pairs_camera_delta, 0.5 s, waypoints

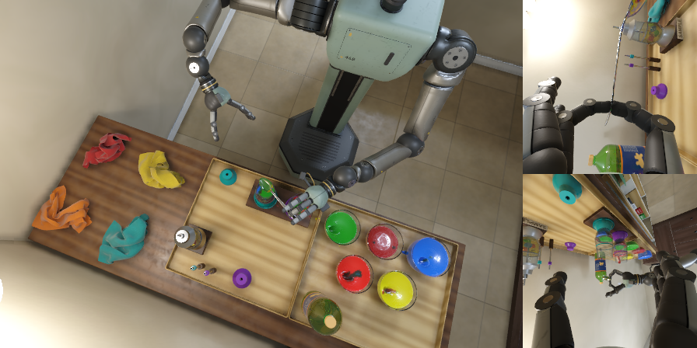R -102 -174 1033, 46 79 40, 82 -55 14, 126, tips 0 -76 145, 23 74 147, 0 74 147, -23 74 147. L 89 139 939, -83 55 -10, 0 19 98, 0, tips 0 8 127, 23 -77 145, 0 -4 129, -23 -78 145. Base. Camera 1232, -1 -27 -96

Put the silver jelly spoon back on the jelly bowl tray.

R: position x=+1 y=+0 z=+0 thumb thumb_x=+0 thumb_y=+1 thumb_z=+1 index index_x=+0 index_y=-1 index_z=+0 middle middle_x=+0 middle_y=+0 middle_z=+0 ring ring_x=+0 ring_y=+0 ring_z=+0 | L: position x=+100 y=+58 z=+31 rotation rx=+16.3 ry=-7.6 rz=-8.9 thumb thumb_x=+0 thumb_y=-19 thumb_z=-13 middle middle_x=+0 middle_y=+31 middle_z=-32 | base forward=+0 left=+0 turn_left=+0.0
